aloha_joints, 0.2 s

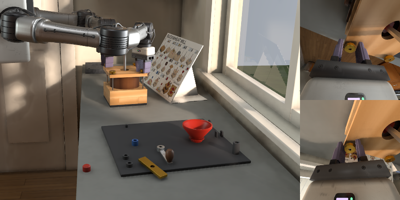R joints 84 36 -86 93 85 -90 -151, 565 -175 164, 0 0 -100, -46 89 0, 31. L joints 83 15 -88 105 84 -92 96, 439 -26 165, 0 0 -100, 11 -99 0, 36. Torso joints 354. Base. Camera -18 -1810 563, 34 89 -30, 94 -35 2
[1.452, 0.257, -1.531, 1.831, 1.462, -1.608, 1.681, 0.38, 1.460, 0.627, -1.506, 1.618, 1.479, -1.578, -2.634, 0.33, 0.354, 0.000, 0.000, 0.000]

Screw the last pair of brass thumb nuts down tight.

[1.452, 0.257, -1.531, 1.831, 1.462, -1.608, 1.680, 0.01, 1.460, 0.627, -1.506, 1.618, 1.480, -1.578, -2.633, 0.00, 0.354, 0.000, 0.000, 0.000]
